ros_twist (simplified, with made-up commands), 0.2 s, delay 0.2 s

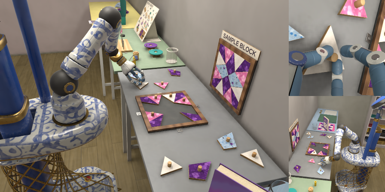R 458 267 33, 63 -34 -70, -11 -93 36, 15, tips 0 -15 147, 13 7 146, -14 9 147. Base. Camera 166 -861 685, 23 81 -55, 97 -26 2

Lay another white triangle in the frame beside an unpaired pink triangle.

twist: {linear: {x: 0.000, y: -0.016, z: 0.082}, angular: {x: 0.00, y: 0.00, z: 0.00}}
gripper: {position: 0.000}
thumb: {thumb_x: 0.000, thumb_y: 0.006, thumb_z: 0.002}
index: {index_x: 0.000, index_y: 0.000, index_z: 0.000}
middle: {middle_x: 0.002, middle_y: -0.007, middle_z: 0.003}
cmd_vel: {linear: {x: 0.000, y: 0.000}, angular: {z: 0.00}}
